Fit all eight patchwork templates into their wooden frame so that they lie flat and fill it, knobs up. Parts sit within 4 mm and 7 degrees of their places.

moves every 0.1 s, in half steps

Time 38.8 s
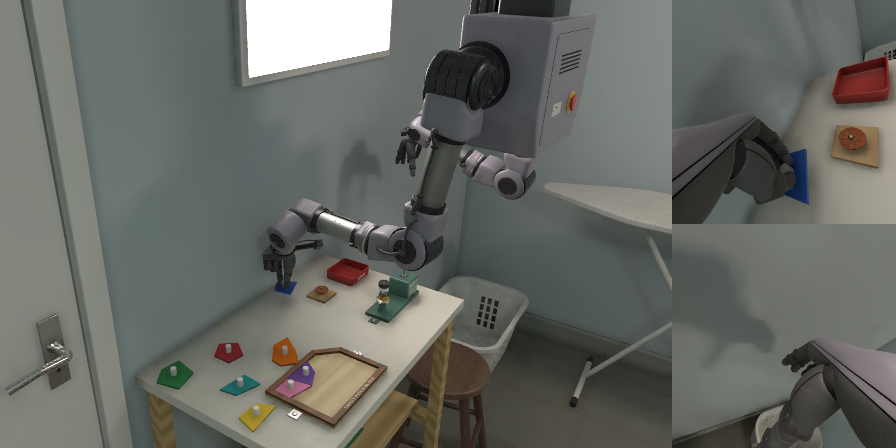C524 R561647704495600503476496597096t515488623i526605624m505606625r484606622l460602603e625629625 L470690584501600500535500406006t515462623i522440624m505442624r488457556l472460551e546631522

L500498500500418502500
L502498500500444502500
L502500496500470502500
L502500486500472502500
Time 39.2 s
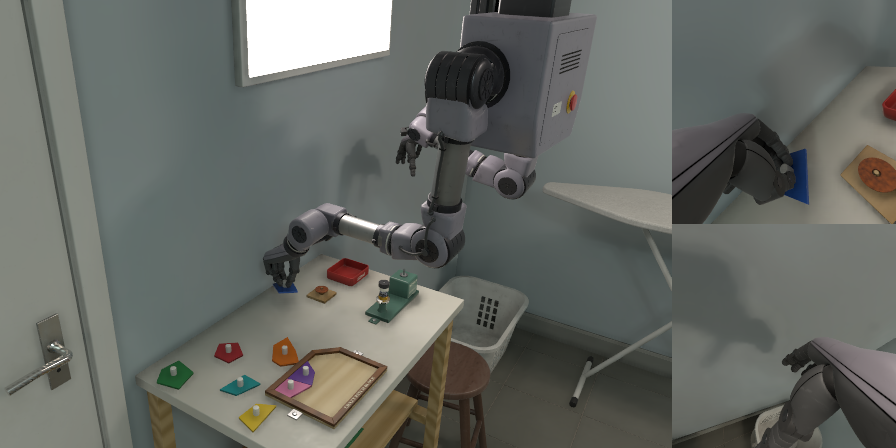C524 R561647704495600503476496597096t515488623i526605624m505606625r484606622l460602603e625629625 L470690583500600500572500430006t515462623i522440624m505442624r488457556l472460551e556631527

L508502476498466502500
L515502462498464500500
L515500452500464500500
L517500440500464502500
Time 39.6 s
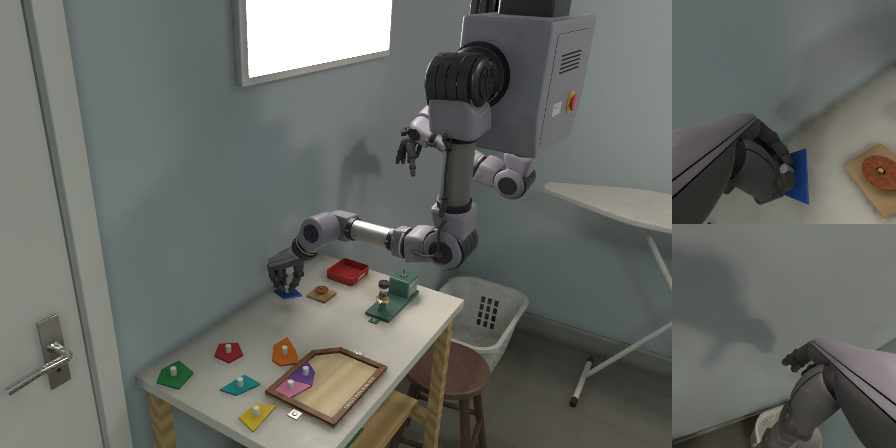C524 R561647704495600503476496597096t515488623i526605624m505606625r484606622l460602603e625629625 L473690576500600500587500451006t515462623i522440624m505442624r488457556l472460551e563631525

L521500432500464502500
L521502428500464500500
L519500428500464500500
L521500428498464500500
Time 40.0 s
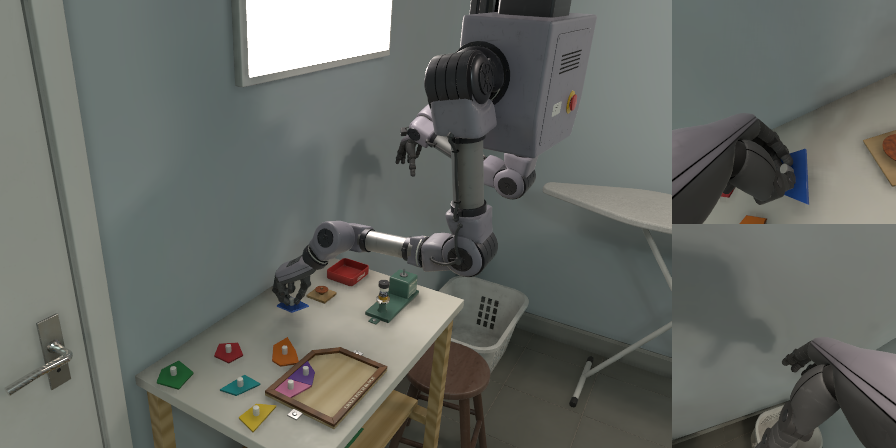C524 R561647704495600503476496597096t515488623i526605624m505606625r484606622l460602603e625629626 L477690560499600501597501477006t515462623i522440624m505442624r488457556l472460551e572630516

L521500430498462500500
L521500430500462500500
L521500428500464500500
L521500428498464500500
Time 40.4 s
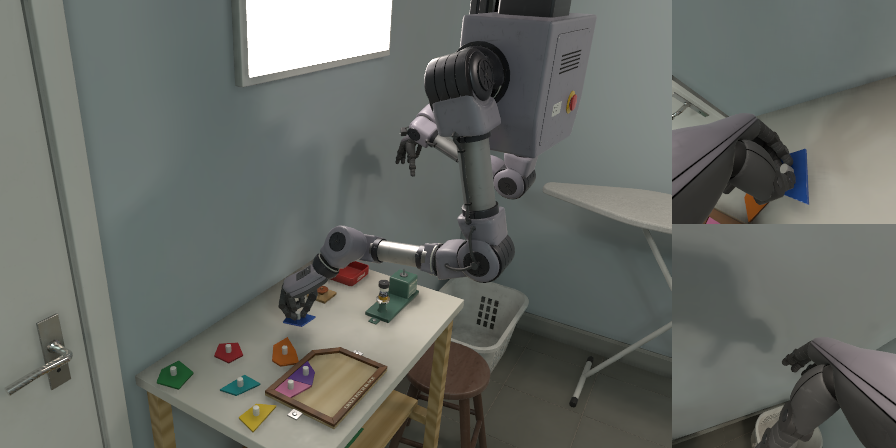C524 R561647704495600503476496597096t515488623i526605624m505606625r484606622l460602603e625629626 L482689545499600500600501505006t515462623i522440624m505442624r488457556l472460551e577628507

L521502430498462500500
L521502432500462502500
L521500428498464500500
L521500430498464500500
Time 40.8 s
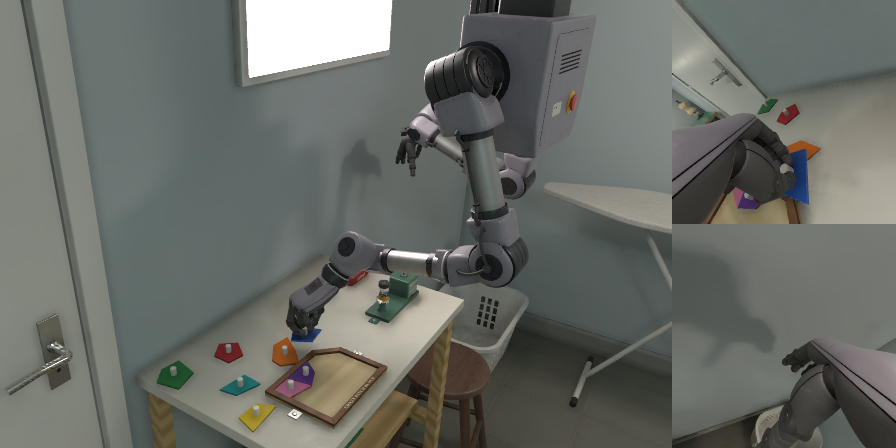C524 R561647704495600503476496597096t515488623i526605624m505606625r484606622l460602603e625629626 L487690529499600499594501533006t515462623i522440624m505442624r488457556l472460551e580626498

L519500430500462500500
L521500428498464500500
L521500428498464500500
L521500430498464500500
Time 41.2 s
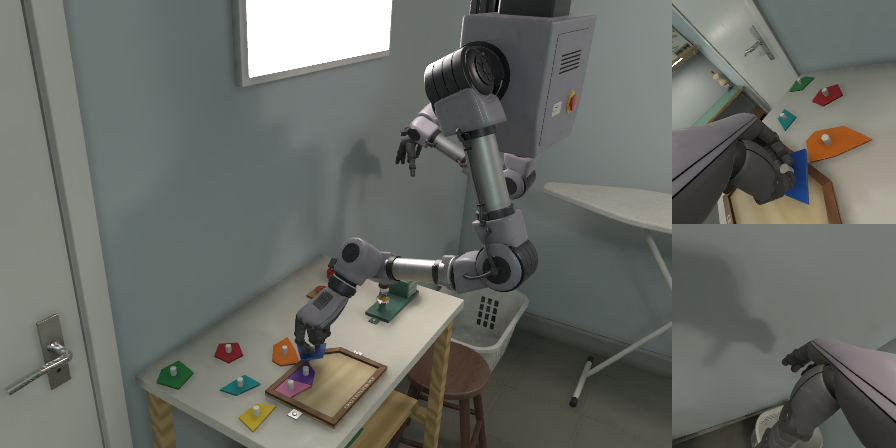C524 R561647704495600503476496597096t515488623i526605624m505606625r484606622l460602603e625629626 L491690513499600499581501558006t515462623i522440624m505442624r488457556l472460551e581623489

L521500430498464500500
L521500428500462500500
L521500430500464500500
L519500432498464500500
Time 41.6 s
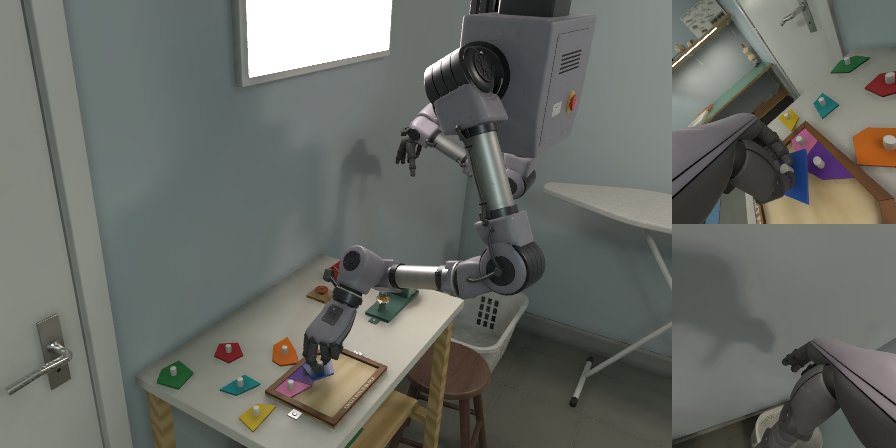C524 R561647704495600503476496597096t515488623i526605624m505606625r484606622l460602603e625629626 L496690498499600499562502578006t515462623i522440624m505442624r488457556l472460551e580619479

L517500436498462500500t501494498m500505498
L515502446498462498500
L513504456498464498500
L509516470498466500500
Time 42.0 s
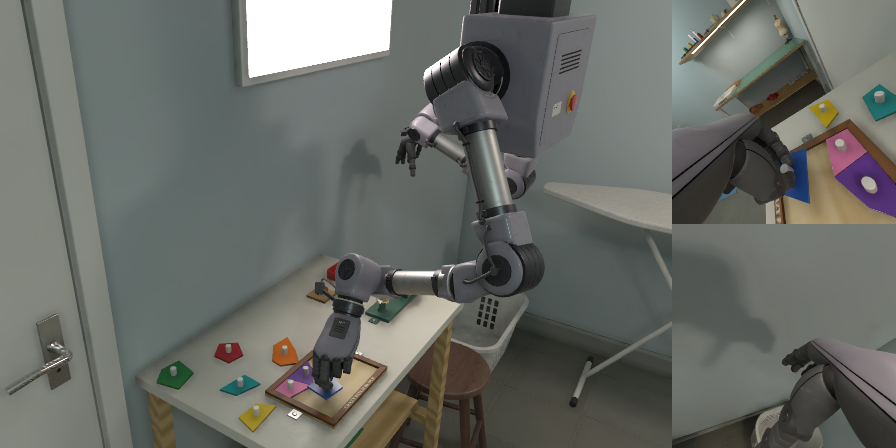C524 R561647704495600503476496597096t515488623i526605624m505606625r484606622l460602603e625629625 L499690486500600498538502592005t516462623i522440624m505443624r488457556l472460551e576616471

L506526484500468500500
L502524494500480500500
L500516498498492498500
L500508500
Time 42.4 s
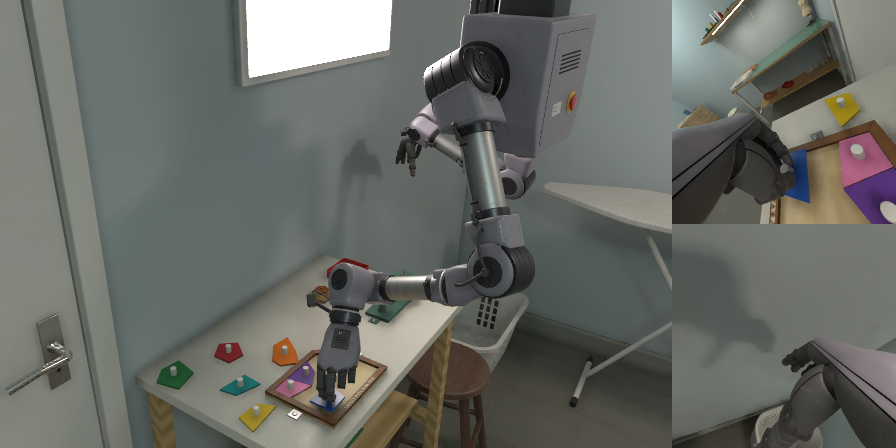C524 R561647704495600503476496597096t515488623i526605624m505606625r484606622l460602603e625629625 L500695483501600497523503597005t516462623i522440624m505443624r488457556l472460551e573618474

L500502500500500500500
hold
L500500500
hold
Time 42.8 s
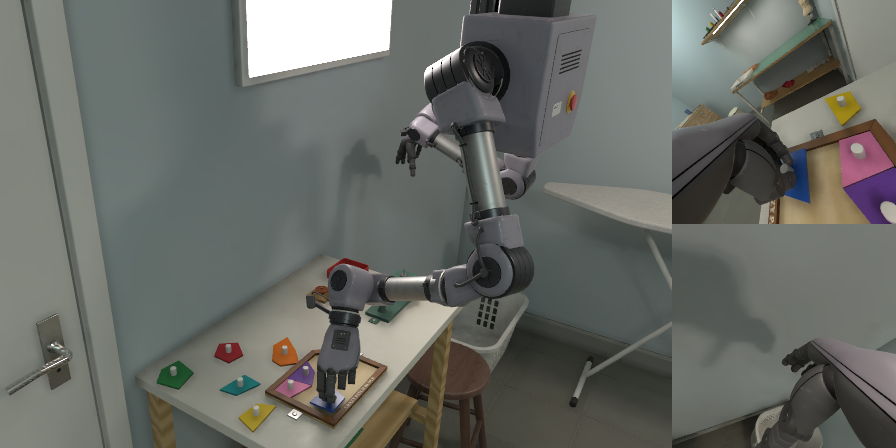C524 R561647704495600503476496597096t515488623i526605624m505606625r484606622l460602603e625629625 L500695483501600497522503597005t516462623i522440624m505443624r488457556l472460551e573618474

L500506500500504498500
L500510500500506498500
L500510500
L500510500500502500500
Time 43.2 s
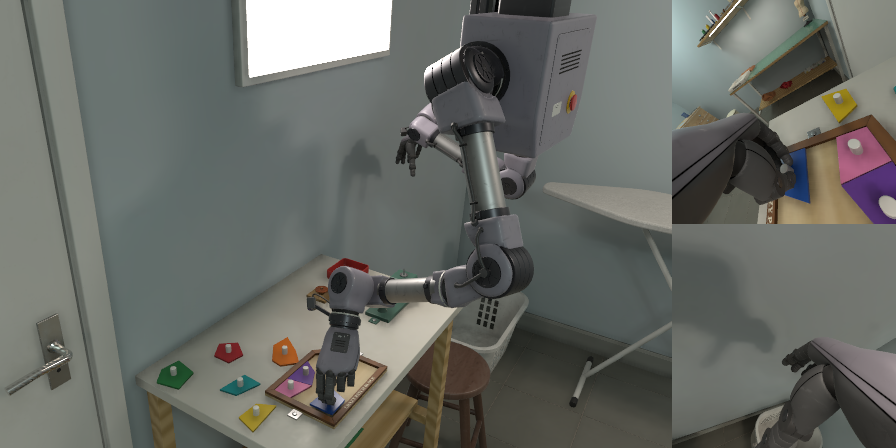C524 R561647704495600503476496597096t515488623i526605624m505606625r484606622l460602603e625629625 L500697483501600497525502597005t516462623i522440624m505443624r488457556l472460551e573619474

L500508498
L502504494
hold
L502500494t500495499i500502500m500503499
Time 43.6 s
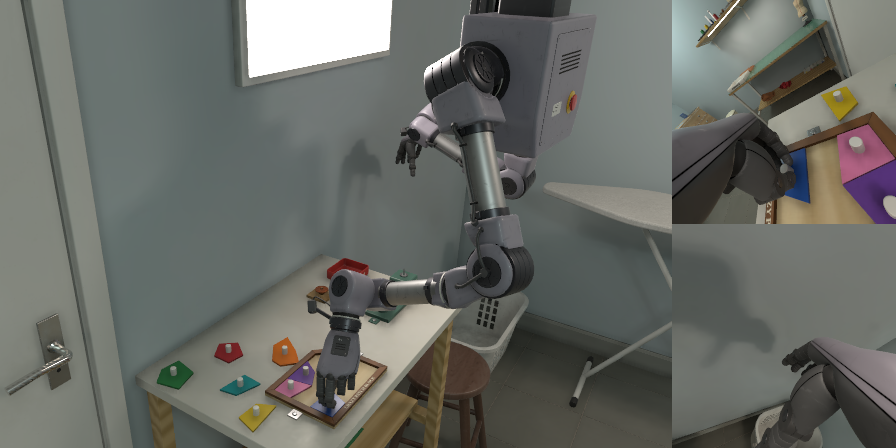C524 R561647704495600503476496597096t515488623i526605624m505606625r484606622l460602603e625629625 L500698482501600497526502597005t516462623i522440624m505443624r488457556l472460551e573618474

Lt500498500i500501500m500501500
Lt500501500i500499500m500499500
hold
Li500499500
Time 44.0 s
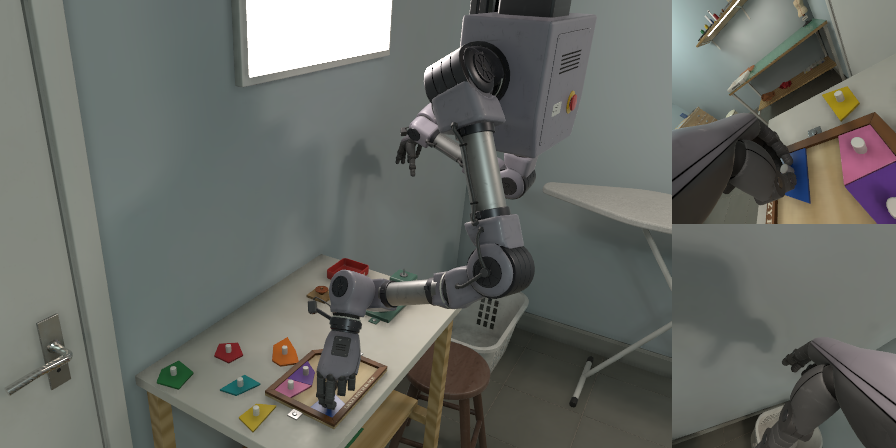C524 R561647704495600503476496597096t515488623i526605624m505606625r484606622l460602603e625629625 L500698482501600497526502597008t516464623i522439625m505442624r488457556l472460551e573618474

Lt500501500i500499500m500499500
Lt500502500i500498500m500498500
hold
Lt500502500m500497500r500501502l500501501
Lt499503500m500497500r500501505l500501504
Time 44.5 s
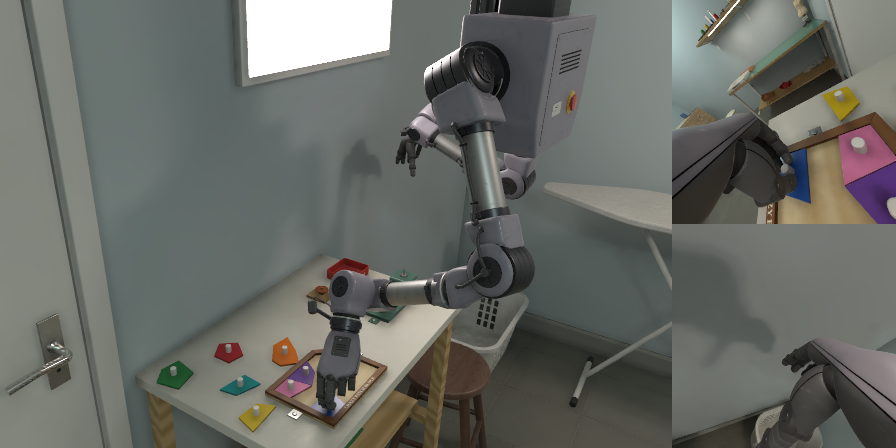C524 R561647704495600503476496597096t515488623i526605624m505606625r484606622l460602603e625629625 L500698482501600497526502597012t516466623i522437625m505439624r488458556l472460551e573618474

Lt499504501i500499501m500497501r500501505
Lm500498501r500501506l500501505
Lt500503501r500501505l500501504
Li500499500m500499500r500501504l500501504
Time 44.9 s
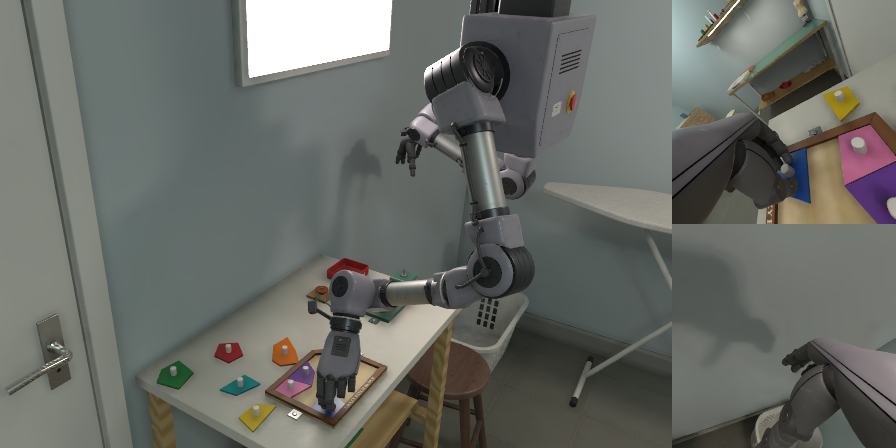C524 R561647704495600503476496597096t515488623i526605624m505606625r484606622l460602603e625629625 L500698482501600497526502597018t515470624i522436626m505436625r489459563l473462557e573618474

hold
Lt500502500i500498500m500498500r500500501
L500492500t500503500i500497500m500497500r500500501
L500482500i500498500
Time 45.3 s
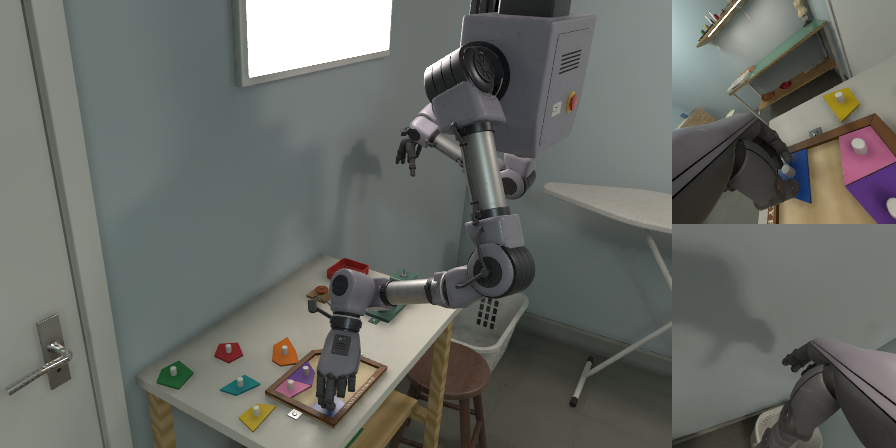C524 R561647704495600503476496597096t515488623i526605624m505606625r484606622l460602603e625629625 L500697482501600497526502597023t515472624i522434626m505434625r489460566l473462559e573618473

L498468502500502500500
L494460510500508500500
L481468530500518500500
L469484549500528500500
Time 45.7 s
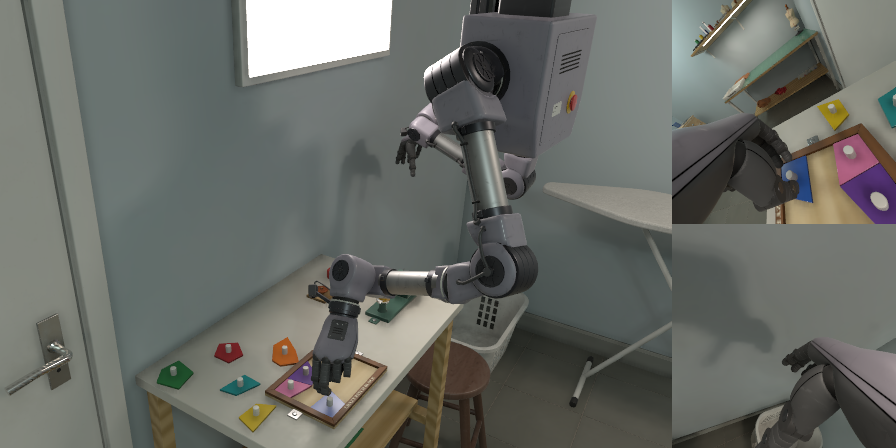C524 R561648704495600503476496597096t515488623i526605624m505606625r484606622l460602603e625629625 L497690486501600497535502594025t515473624i522433626m505433625r489460566l473462559e574617472

L459494569502532500500
L455498577502532500500
L451500583502534500500
L451500583502532500500
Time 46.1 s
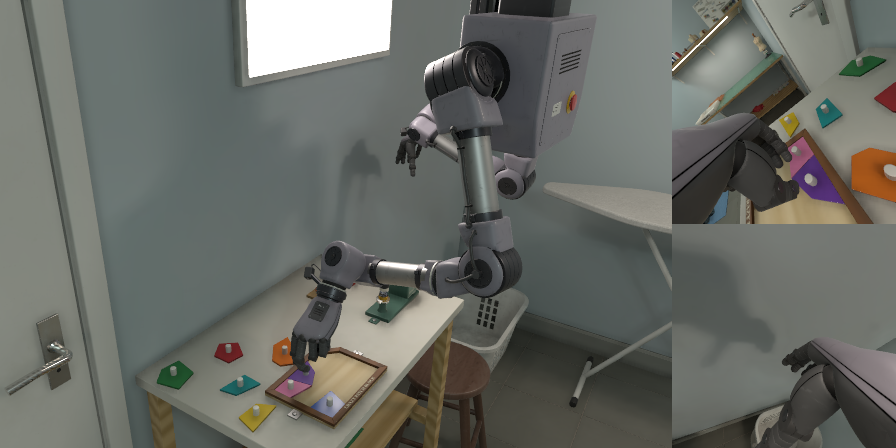C524 R561647704495600503476496597096t515488623i526605624m505606625r484606622l460602603e625629625 L487689504501600498558501582025t515473624i522433626m505433625r489460566l473462559e572624484

L449500583502532500500
L451502579502532502500
L455508575502534502500
L461514567502532500500
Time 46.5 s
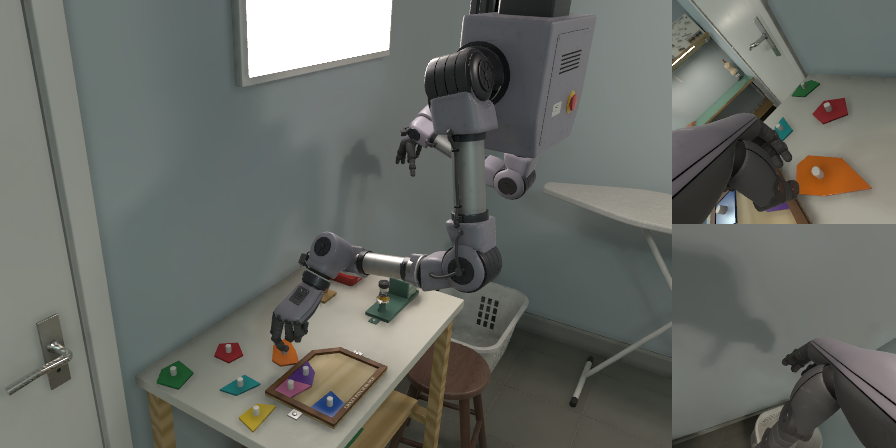C524 R561647704495600503476496597096t515488623i526605624m505606625r484606622l460602603e625629625 L477691521500600499576501565025t515473624i522433626m505433625r489460566l473462559e567629498

L473512544502524500500
L486510524502518500500
L496506508
hold
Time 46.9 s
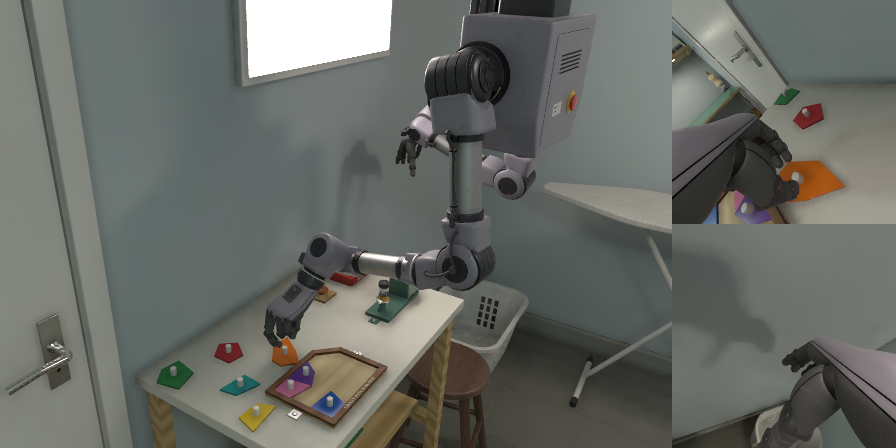C524 R561647704495600503476496597096t515488623i526605624m505606625r484606622l460602603e625629625 L474692526501600499583500556025t515473624i522433626m505433625r489460566l473462559e565630501

hold
L500500500
L500502500
L500512500
L502522498t500498500i500502500m500501500
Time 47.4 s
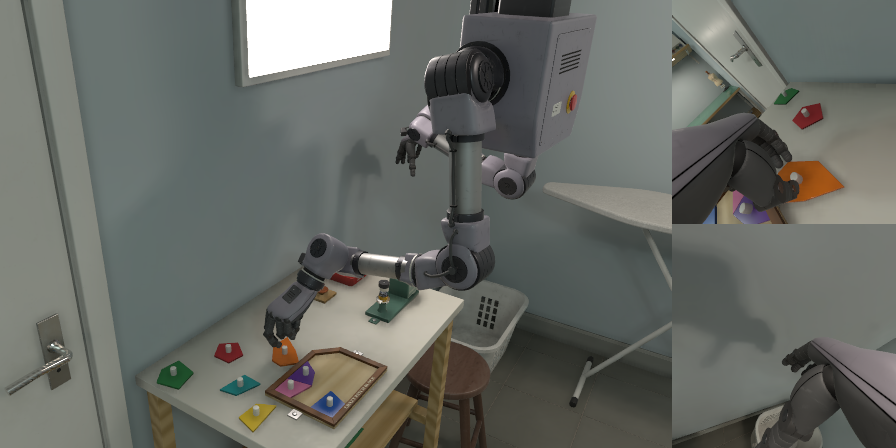C524 R561647704495600503476496597096t515488623i526605624m505606625r484606622l460602603e625629625 L474693526500600500582500557025t515473624i522433626m505433625r489460566l473462559e565630502

L502528498t500497500
L500528500t500493499i500504499m500503499r500500498l500500499
L500522500t500498500i500502500m500502500r500501500l500500501
L500514500t500499500i500502500m500501500r500500501
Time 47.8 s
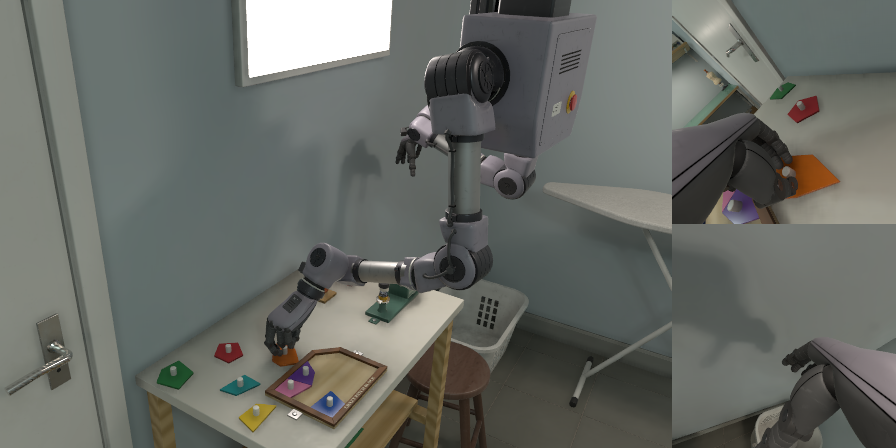C524 R561647704495600503476496597096t515488623i526605624m505606625r484606622l460602603e625629625 L474699526500600499582500557017t515468624i522437625m505435625r489460565l473462559e564630502

Lt500496499i500503499m500502499r500500499l500500499
Lt500500501i500501500m500502500r500499500l500501500
Lt500498500i500501500m500501500
Lt500496499i500503500m500502500r500500499l500500499
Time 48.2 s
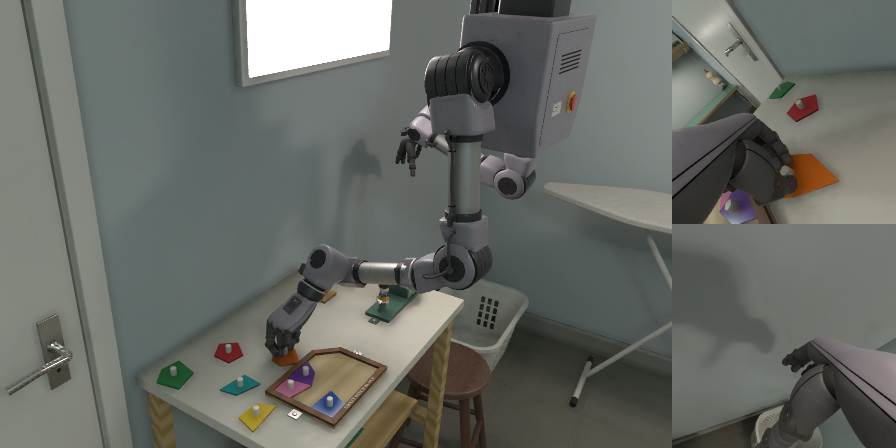C524 R561647704495600503476496597096t515488623i526605624m505606625r484606622l460602603e625629625 L474700526500600500582500557014t515467624i522438625m505437625r489459565l473463559e564630503

Lt501490497i499506499m500505499r500500497l500500497
hold
Lt501495499r500500497l500500497
Lt500499500i500503499m500500501r500500497
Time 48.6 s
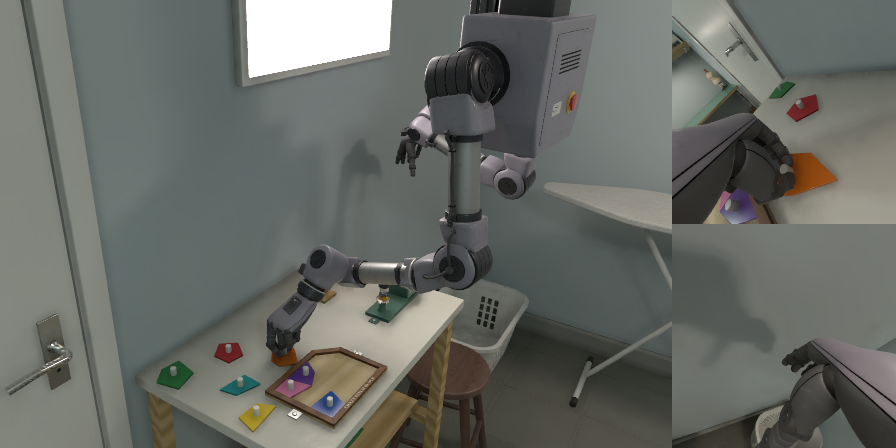C524 R561647704495600503476496597096t515488623i526605624m505606625r484606622l460602603e625629625 L474700526500600500582500557007t515463623i522441625m505441624r489460562l473463556e564630503

Lt500498500m500501500l500500498
Lt500497499r500500497l500499498
Lr500499497
L500492500t501496499i500504499
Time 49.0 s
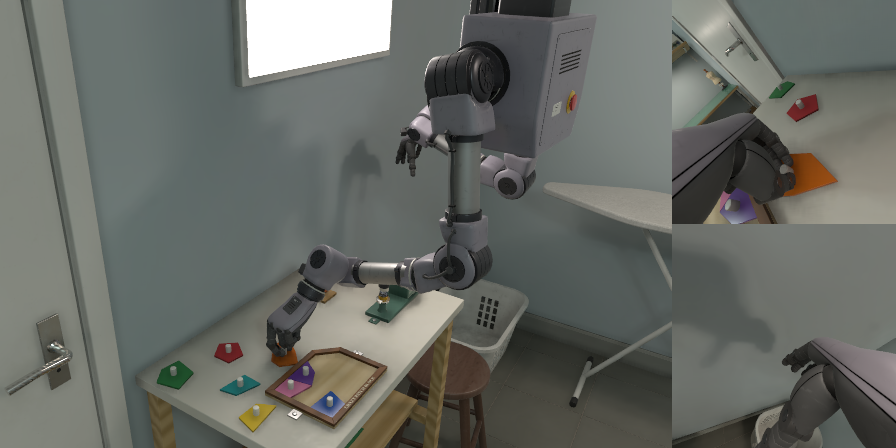C524 R561647704495600503476496597096t515488623i526605624m505606625r484606622l460602603e625629625 L474700526500600500582500557007t515463623i521441625m505441624r488459558l473462553e564630503

L500482500l500499499
L500470500r500499499
L500460500t501495499m500502500l500499499
L500462500r500499499l500499499
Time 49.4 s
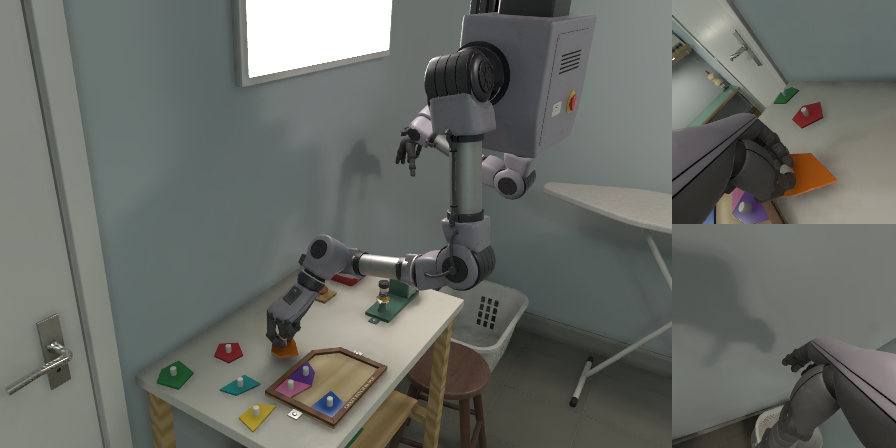C524 R561647704495600503476496597096t515488623i526605624m505606625r484606622l460602603e625629625 L474692526500600500582500557007t515463623i521441625m505441625r488458557l472461552e565630501

L500472500l500499499
L500486500i500505499m500502499
L500496500t500494498
hold
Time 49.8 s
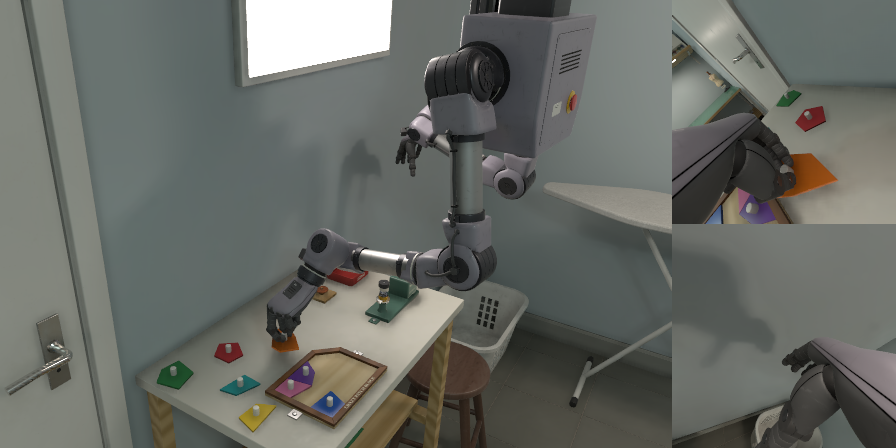C524 R561647704495600503476496597096t515488623i526605624m505606625r484606622l460602603e625629625 L474690526500600500582500557006t515463624i521442625m505442625r488457556l472460552e566629501

hold
hold
hold
L500500500502526500500
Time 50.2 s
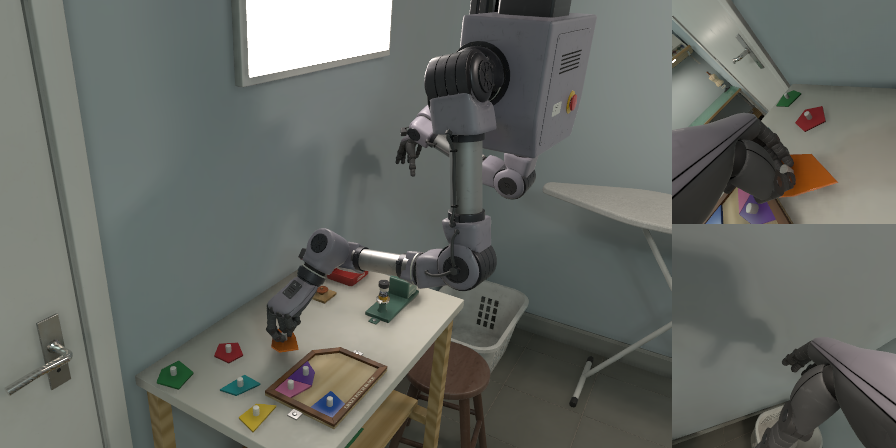C524 R561647704495600503476496597096t515488623i526605624m505606625r484606622l460602603e625629625 L474690526500600500584500555006t515463623i521442625m505442625r488457556l472460552e566629501

L498500500502554500500
L500500496500578500500t501494498
L500500500500594500500t502492498i500506498m500503499l500500499
L500498500500594502500
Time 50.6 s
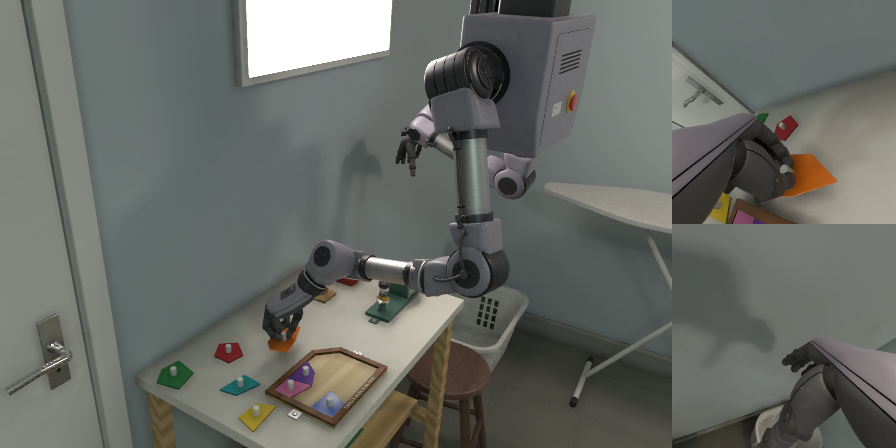C524 R561647704495600503476496597096t515488623i526605624m505606625r484606622l460602603e625629626 L474690526501600499600499498006t515462624i521442625m505442625r488457556l472460551e567626487

L502498498502582502500t502491497i499507498m500504499
L510498496502556500500
L522498492502534500500t501490497
L548500483502530500500t501492498m500503499r500499499
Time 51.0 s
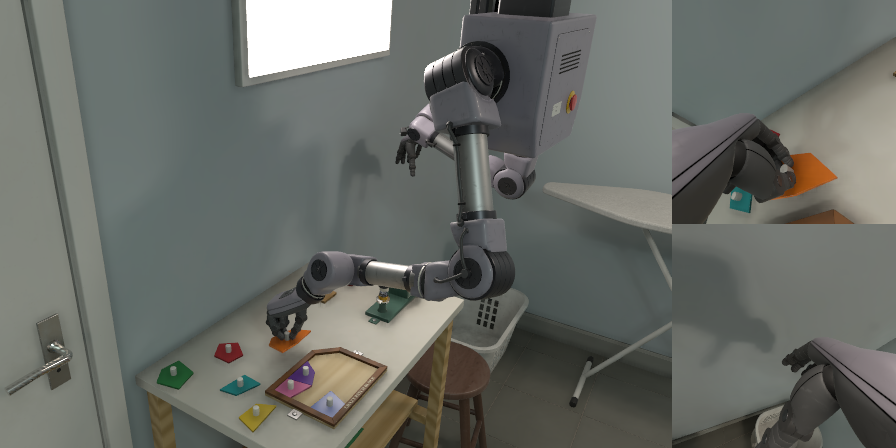C524 R561647704495600503476496597096t515488623i526605624m505606625r484606622l460602603e625629626 L477690525500600500592500460005t516462624i521442626m505442625r488457556l472460551e565620474

L574502471502534500500t500494498i500505498m500502499
L591502466504536500500i500506498
L591504468504536500500t501492498
L572514475504534502500t501490497m500503499
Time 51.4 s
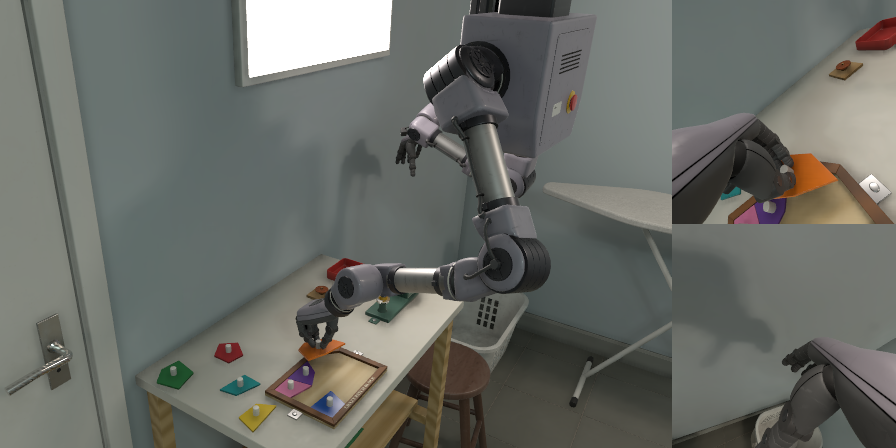C524 R561647704495600503476496597096t515488623i526605624m505606625r484606622l460602603e625629626 L496691518499600502577502437005t515463624i521442625m505442625r488456556l472460551e574609461

L546524483504528500500i499507498
L520524492502516500500t501490497m500504499
L506518498t501491497
L502510502t501493498i500506498m500503499
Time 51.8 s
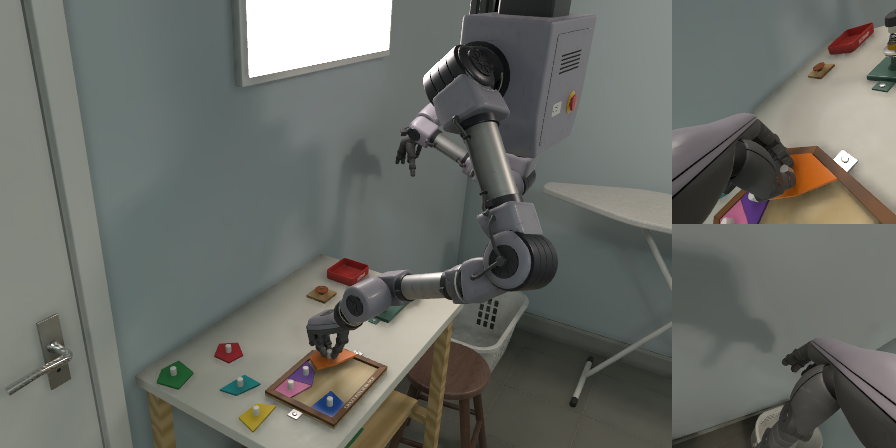C524 R561647704495600503476496597096t515488623i526605624m505606625r484606622l460602603e625629625 L501695517499600503571503429005t515462624i521442626m505442625r488456556l472460551e576606459

hold
Lr500501501
hold
hold
L498502498500504498500
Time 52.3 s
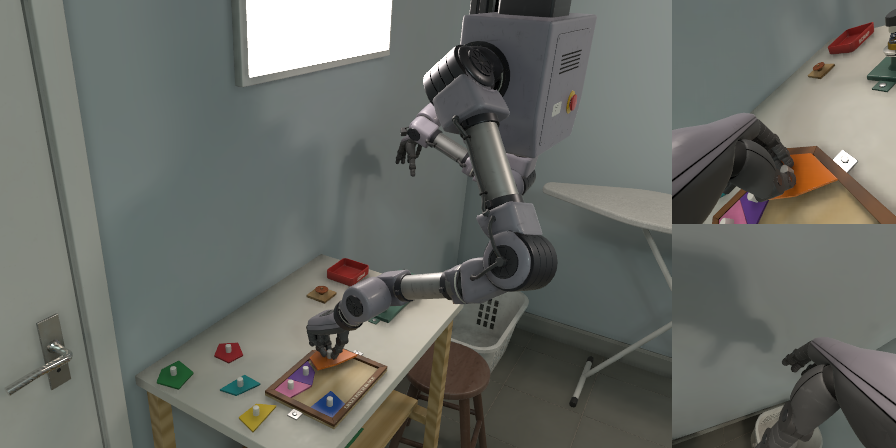C524 R561647704495600503476496597096t515488623i526605624m505606625r484606622l460602603e625629625 L500695517499600503571503429005t515463624i521442626m505442625r488457556l472460551e576607459

L498504498498508496500
L498504500498506498500
L500506500
L502510500
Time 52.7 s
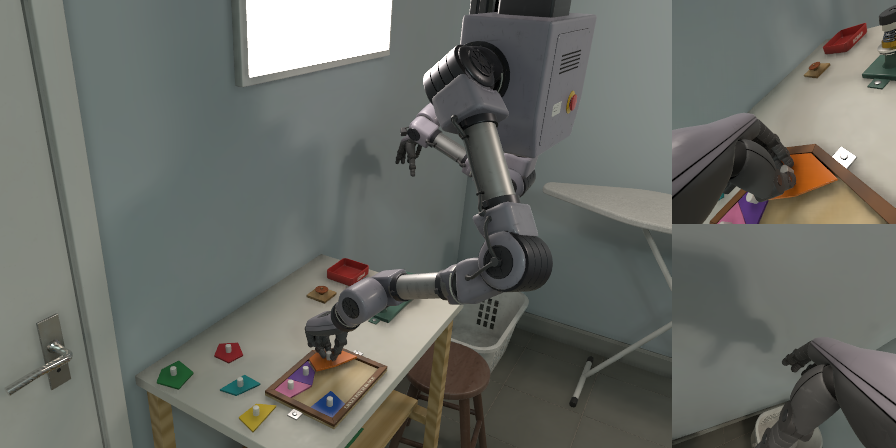C524 R561647704495600503476496597096t515488623i526605624m505606625r484606622l460602603e625629625 L500696516500600503568502427005t515463624i521442626m505442625r488457556l472460551e574607459

L500510500
L498508504
L496504506
L496500506
